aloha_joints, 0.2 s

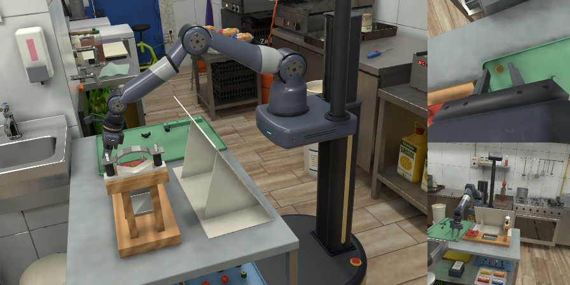R joints 2 72 44 0 43 -2, 767 -23 900, 36 -1 -93, 0 -100 1, 42. Torso joints 585. Base. Camera 711 1330 1556, -23 -87 -43, -95 29 -8
[0.034, 1.250, 0.776, 0.006, 0.743, -0.037, 0.38, 0.585, 0.000, 0.000, 0.000]

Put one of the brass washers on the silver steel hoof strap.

[0.034, 1.253, 0.780, -0.002, 0.730, -0.033, 0.38, 0.585, 0.000, 0.000, 0.000]
